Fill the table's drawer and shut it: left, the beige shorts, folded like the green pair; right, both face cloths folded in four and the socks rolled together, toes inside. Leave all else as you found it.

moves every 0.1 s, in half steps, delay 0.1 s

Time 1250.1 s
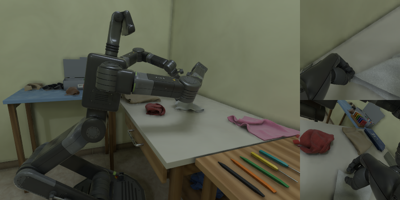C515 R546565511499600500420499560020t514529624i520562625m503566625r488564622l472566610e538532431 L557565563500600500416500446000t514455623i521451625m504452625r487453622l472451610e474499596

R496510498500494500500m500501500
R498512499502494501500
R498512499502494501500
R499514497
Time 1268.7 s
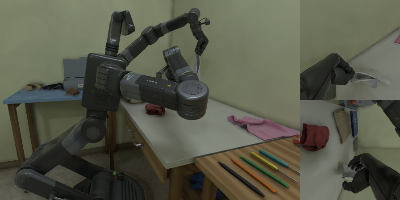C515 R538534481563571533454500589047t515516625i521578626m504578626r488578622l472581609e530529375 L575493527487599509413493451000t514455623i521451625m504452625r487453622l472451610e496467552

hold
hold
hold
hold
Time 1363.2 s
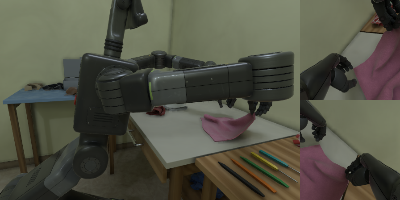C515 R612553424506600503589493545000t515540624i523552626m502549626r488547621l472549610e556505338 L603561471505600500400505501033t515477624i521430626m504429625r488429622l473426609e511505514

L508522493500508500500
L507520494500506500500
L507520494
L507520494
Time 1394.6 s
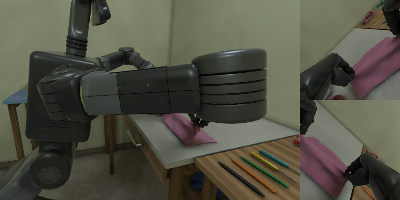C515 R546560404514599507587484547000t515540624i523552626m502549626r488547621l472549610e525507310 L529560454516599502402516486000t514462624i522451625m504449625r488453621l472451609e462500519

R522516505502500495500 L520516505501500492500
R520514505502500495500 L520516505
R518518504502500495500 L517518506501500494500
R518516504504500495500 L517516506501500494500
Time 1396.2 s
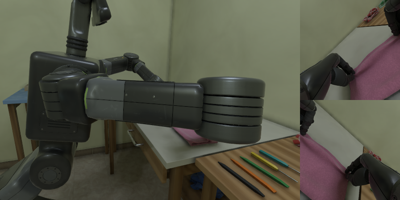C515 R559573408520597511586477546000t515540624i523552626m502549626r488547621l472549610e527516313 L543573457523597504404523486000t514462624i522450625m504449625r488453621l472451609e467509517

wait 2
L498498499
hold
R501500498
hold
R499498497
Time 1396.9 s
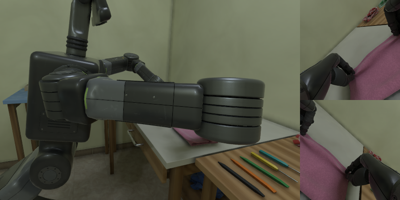C515 R560574408520597511586477546000t515540624i523552626m502549626r488547621l472549610e527516313 L543574457523597504404523486000t514462624i522450625m504449625r488453621l472451609e467510517

hold
hold
R502498501497500503500t504527487i497483492m502493496r500502500l500502500 L500498500500500504500t505471486i497517492m500507496r500498501l500498501e504490495
R504498502496500505500t502511494i498496497m501503498r499508501l499506500 L504498500499500506500t503487494i499503498m500498499r499492501l499492501e504486495
R505498502498500505500t501492500i500506498m501511499r499520502l499516501 L506498501499500506500t501506499i499488500m500486500r499479502l499482501
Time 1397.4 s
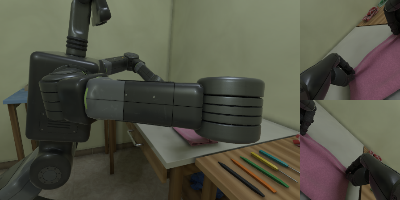C515 R560574408519598510586479547000t514541624i519553626m502549625r488548621l472550610e527516313 L543574457521598503403521486000t514462624i523450626m504449625r488452622l472450609e468509517

R503498503498500505500t501484501i502514500m500519501r500514500l500517500 L504498500499500506500t501513500i499482501m500488500r500485500l500480500
R503498503497500507500t500482501i501514499m502517500r501508499l501511500 L504498500499500506500t502515501i499483499m500485500r501492499l501488499
R503498503498500505500t500489501i500510500m501510500r501506499l501506499 L504498500499500506500t501510501i499490499m500493500r501495499l501494499
R503498503498500505500t500497500i500503500m501502500l501504499 L504498500499500506500t500503500i500498499
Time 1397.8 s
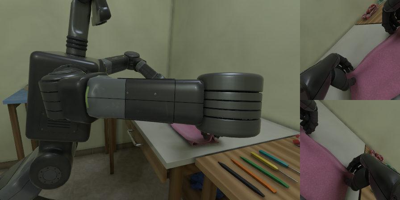C515 R561574408515599508587484547027t515526624i521568625m504568625r488564622l472567610e528514314 L544574458516599503402517485027t515474624i521432625m504433625r488435622l472431609e469507516

R505498502498500505500 L504498500499500506500
R505496502498500505500i500499500 L504498500499500506500
R505498502496500505500 L506498501498500505500t500499500
R503498503496500505500e504488515 L506498501498500505500
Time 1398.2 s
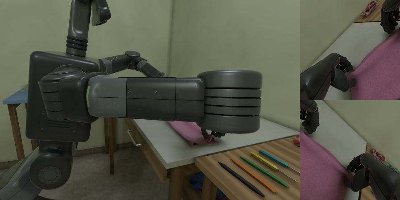C515 R562574409511599506587488547029t515525624i521569625m504569625r488569622l473570609e528513316 L545574458512599502402512485029t515475624i521432625m504431625r488431622l472429609e470506515

R504498502498500505500 L504498502499500506500
R502498501498500504500 L502498501
hold
hold
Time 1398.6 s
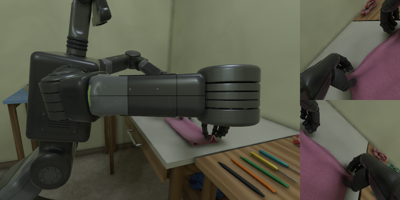C515 R563574409508600504588492547029t515525624i521568625m504568625r488569622l473571609e529512318 L546574458508600501401508485028t515475624i521432625m504431625r488431622l472429609e470506514

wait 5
R498488499 L497490501
R498478499 L497480501
R498472499 L498472499
R498472499 L498474499
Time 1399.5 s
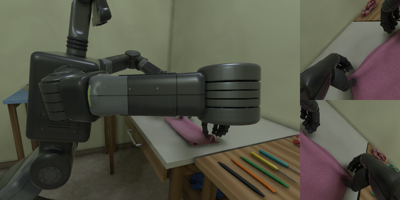C515 R563572409508600504588492547029t515525624i521568625m504568625r488569622l473571609e529511318 L546573458508600501401509485028t515475624i521432625m504431625r488431622l472429609e470505514

R498474499 L498474499
R498474499500498500500 L500472500500502500500e497482497
R498472499500490500500 L502472505500510500500
R498472499500480500500 L504470515500516500500
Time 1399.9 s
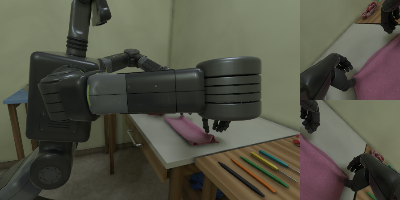C515 R563567409508600504587492548029t515525624i521568625m504568625r488569622l473571609e528508317 L546567458508600501401509486028t515475624i521432625m504431625r488431622l472429609e469502514

R498470499499474502500 L506468529500520500500
R497472497499474502500e490486482 L509468539500522500500
R497472497502474501500e490488482 L512468547501522498500
R497474497500472500500e491488485 L510470551499522497500
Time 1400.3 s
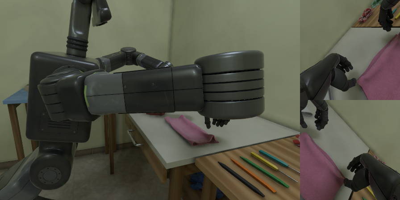C515 R563562409506600504579493561029t515525624i521568625m504568625r488569622l473571609e527506314 L548562463508600500400508499028t515475624i521432625m504431625r488431622l472429609e463500518

R497476497499472502500e494496489 L508474550498522499500
R496478498499474502500e495496491 L506474549500522500500
R496482498499476502500 L504480544500522500500
R496482498500476500500 L501480540500524500500
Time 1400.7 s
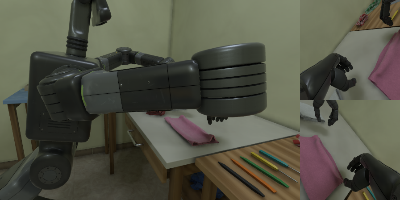C515 R562557408504600505565493576029t515525624i521568625m504568625r488569622l473571609e525504311 L550556474509600498401509515028t515475624i521432625m504431625r488431622l472429609e456501522

R496484500500476500500 L498482539500524500500
R493486501499476502500 L498482539501524498500
R493488501497476501500 L496484538501524498500
R493488501497476501500 L496486538500524500500
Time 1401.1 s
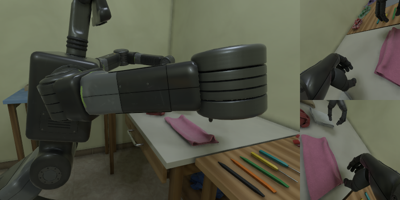C515 R561554409503600505551494586029t515525624i521568625m504568625r488569622l473571609e525505310 L550553482509600497405509531028t515475624i521432625m504431625r488431622l472429609e452504524

R493488501499476502500 L495486540500524500500
R492490503499476502500 L493488539500526500500
R492492503497476501500 L492490538502526501500e499510502
R490494502497476501500 L491492535502522501500e502508501
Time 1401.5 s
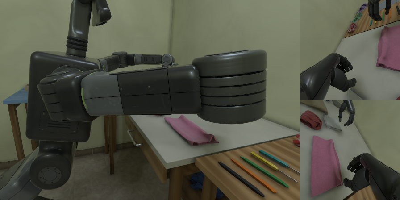C515 R560552409501600504536496593029t515525624i521568625m504568625r488569622l473571609e525506311 L550550490508600495412509547028t515475624i521432625m504431625r488431622l472429609e450507526

R493496501500486500500 L495494522500514500500e500504500
hold
L499496497
hold
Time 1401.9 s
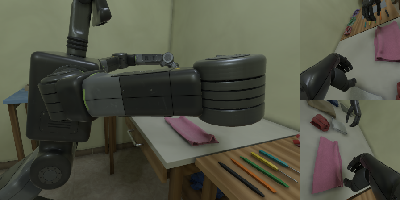C515 R559552410501600503525497597029t515525624i521568625m504568625r488569622l473571609e526507312 L549550496507600494418509556028t515475624i521432625m504431625r488431622l472429609e450508526

R499498497
hold
R491498511500494500500t500499500i500501500m500502500r500501500l500502500
R477500536497488501500
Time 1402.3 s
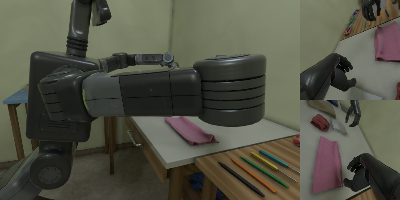C515 R559552410501600503525497597029t515525624i521568625m504569625r488569622l473571609e526508312 L549550495507600494418509556028t515475624i521432625m504431625r488431622l472429609e450508526

R465502557496482500500m500501500e518492552
R461504561494480499500i500501500e517490558
R463504558496480500500e516494558
R464506556496480500500
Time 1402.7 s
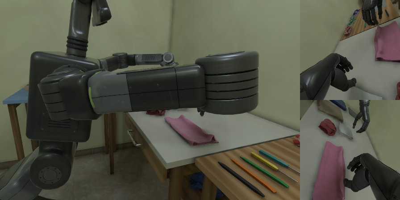C515 R552553421500600500512500599031t515524624i521570625m504570625r488570622l473572609e529506320 L549550495507600494418509556028t515475624i521432625m504431625r488431622l472429609e450508526

R467510553496480500500
R468508551496480500500
R470510548496480500500
R471510549496480498500
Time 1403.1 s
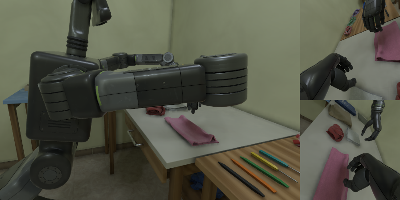C515 R546555432500600496498504600031t515524624i521570625m504570625r488570622l473572609e531507332 L549550495507600494418509556028t515475624i521432625m504431625r488431622l472429609e450508526

R472510547496480498500
R472512547497480501500e503508561
R476514544496482500500
R476516544496488500500
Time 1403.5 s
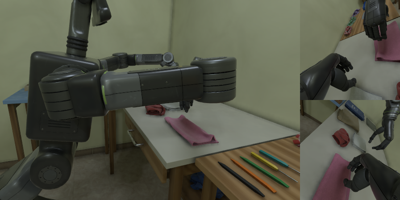C515 R540558442501600493484507598031t515524624i521570625m504570625r488570622l473572609e532509344 L549550495507600494418509556028t515475624i521432625m504431625r488431622l472429609e450508526

R476516544496492498500
R475518546496494498500
R477522542496492498500
R478524538498492499500
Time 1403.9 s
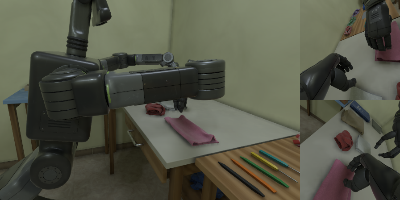C515 R535562452502599490477510597031t515524624i521570625m504570625r488570622l473572609e532510356 L549550495507600494418509556028t515475624i521432625m504431625r488431622l472429609e450508526

R483524532498494499500e492508542
R487522525496494498500
R491520516496494498500
R494522508
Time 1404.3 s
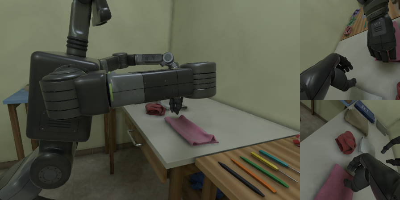C515 R532567458503599487472513595031t515524624i521570625m504570625r488570622l473572609e530512364 L549550495507600494418509556028t515475624i521432625m504431625r488431622l472429609e450508526

R497520503
R498518499
R498518499
R498520499
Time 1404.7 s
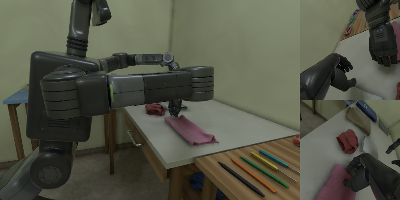C515 R532572460503599487472514595031t515524624i521570625m504570625r488570622l473572609e530515367 L549550495507600494418509556028t515475624i521432625m504431625r488431622l472429609e450508526

R498516499
hold
hold
hold
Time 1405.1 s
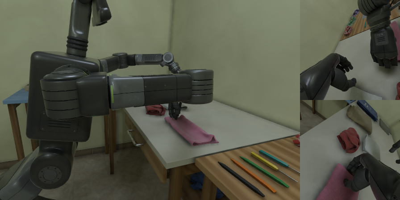C515 R532575460503599487472514595031t515524624i521570625m504570625r488570622l473572609e530517367 L549550495507600494418509556028t515475624i521432625m504431625r488431622l472429609e450508526

R499500497
R499504497
R499506497
R499508497
R498506499
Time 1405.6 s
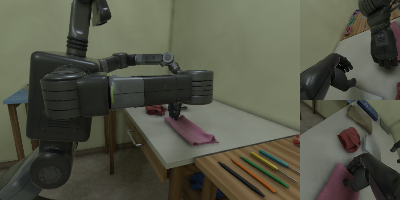C515 R532576460504599487472514595031t515524624i521570625m504570625r488570622l473572609e530517367 L549550495507600494418509556028t515475624i521432625m504431625r488431622l472429609e450508526

R498504499
hold
R499502497
hold
Rt499500501
hold
Ri500501501
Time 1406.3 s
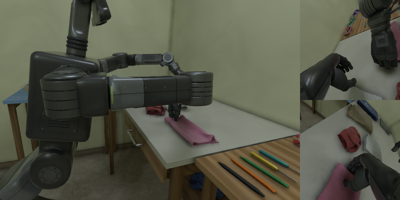C515 R532577460503599487472513595031t515523625i521569625m504570625r488570622l473572609e530518367 L549550495507600494418509556028t515475624i521432625m504431625r488431622l472429609e450508526

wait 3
Rt500505499i500497500m500497500r500497500l500497500
Rt500507499i500495500m500495500r500495500l500495500
Ri500494500m500495500r500495500l500495500
Rt500505500i500494500m500495500r500494500l500495500
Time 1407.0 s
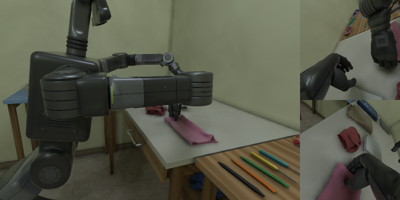C515 R532577460503599487472513595023t515527624i521566626m504566625r488566622l473569609e530518367 L549550495507600494418509556028t515475624i521432625m504431625r488431622l472429609e450508526

Rt500504500i500494500m500495500r500495500l500495500
R498502495t500504500i500494500m500495500r500494500l500495500
R499502493496500498500t500505500i500494500m500495500r500494500l500495500
Rt500506500i500493500m500495500r500494500l500495500
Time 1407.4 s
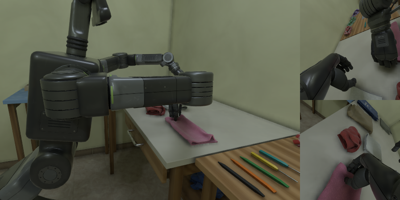C515 R532577460503599487472513595014t515530625i521559626m504560625r488560622l472562609e530518367 L549550495507600494418509556028t515475624i521432625m504431625r488431622l472429609e450508526

R499502493496500498500t501506500i500492500m500495500r500494500l500495500
R500502491496500498500t501503500i500491499m500494500r500494500l500495500
R500504491496500498500t501502499i500490497m500494499r500494500l500495500
R500502491496500498500i499495498m500494499r500494499l500495500
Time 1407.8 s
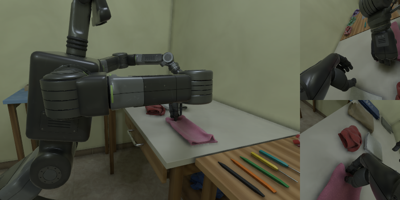C515 R532577459505599484472516595007t515532625i522555627m504554626r488552622l472556609e529517367 L548550495507600494418509556028t515475624i521432625m504431625r488431622l472429609e450508526

R500502491494500499500m500494500l500495500
Rt501506499i499496499m500499500l500495500
R501502494496500498500t502518495i499489496m500498498r500499500
R501502492496500498500t504530489i499483493m500495496
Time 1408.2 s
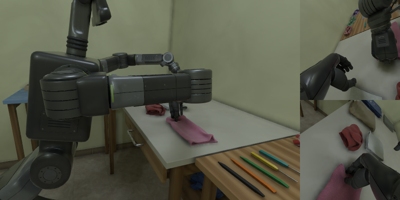C515 R532577458505598481472519594006t514530625i521552626m504550626r488547621l472550609e529517368 L549550495507600494418509556028t515475624i521432625m504431625r488431622l472429609e450508526

R500502491496500498500t505537484i498478490m501492495
hold
R500502496498500499500
hold
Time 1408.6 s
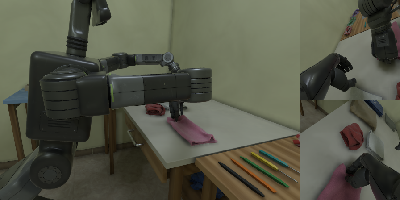C515 R532577457506598480472521594002t514535624i521552626m505551625r488547622l472549609e529516368 L549550495507600494418509556028t515475624i521432625m504431625r488431622l472429609e450508526

hold
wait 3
R500488496502500501500
R499478493505500502500
R501472492508500501500m500490495
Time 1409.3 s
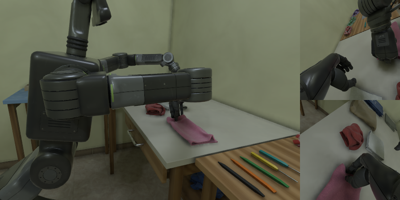C515 R533576457506598480472521594002t514535624i521552626m505551625r488547622l472549609e529516368 L549550495507600494418509556028t515475624i521432625m504431625r488431622l472429609e450508526

R500470491508500501500
R500468489508500501500
R500468489507500503500
R503466488507500503500
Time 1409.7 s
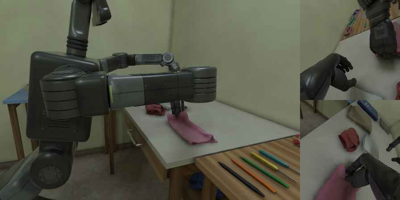C515 R533570456505599486472515595001t514535624i521552626m505552626r488547622l472549609e530515364 L549550495507600494418509556028t515475624i521432625m504431625r488431622l472429609e450508526

R502464486505500502500
R503462484505500502500
R504462482508500501500e503484475
R505462478508500501500
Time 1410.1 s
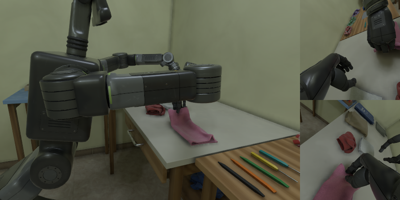C515 R534563453502599490472510595001t514535624i521552626m505552626r488547622l472549609e531513359 L549550495507600494418509556028t515475624i521432625m504431625r488431622l472429609e450508526

R504462476507500503500
R504466476505500502500
R504470477505500502500
R505474478505500502500
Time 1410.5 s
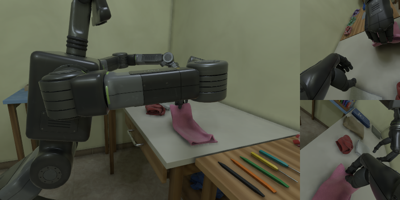C515 R535556449501600495471505596001t514536624i521552626m505552626r488547622l472549609e532511353 L549550495507600494418509556028t515475624i521432625m504431625r488431622l472429609e450508526

R505474478505500502500
R504476476506500501500
R504476476
R507478475504500502500
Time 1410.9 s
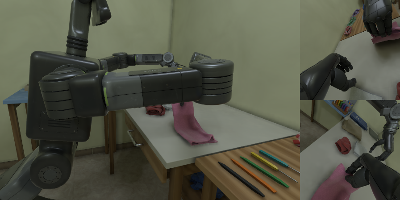C515 R536552445500600499472501596001t514536624i521552626m505552626r488547622l472549609e532510348 L549550495507600494418509556028t515475624i521432625m504431625r488431622l472429609e450508526

R505480474505500502500
R506484472
R505484474504500502500
R505486474505500502500
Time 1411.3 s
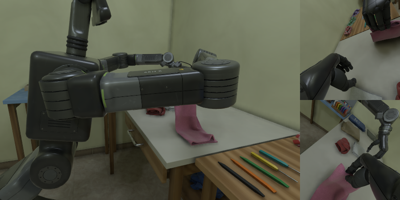C515 R538548440499600502472498596001t514536624i521552626m505552626r488547622l472549609e533510342 L549550495507600494418509556028t515475624i521432625m504431625r488431622l472429609e450508526

R505488474e499500473
R504492482e499496484
R501494492
hold
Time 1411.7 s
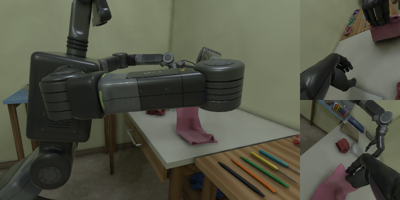C515 R539546436498600504472495596001t514536624i521552626m505552626r488547622l472549609e532510337 L549550495507600494418509556028t515475624i521432625m504431625r488431622l472429609e450508526

hold
hold
R499498497503500499500
R500494491
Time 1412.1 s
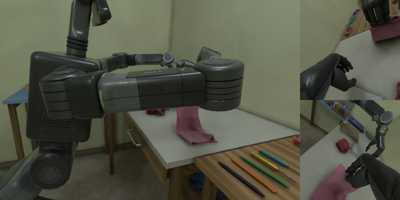C515 R539546436498600504472495596001t514536624i521552626m505552626r488547622l472549609e532510337 L549550495507600494418509556028t515475624i521432625m504431625r488431622l472429609e450508526

R503482479
R507470470
R509466467
R507468466
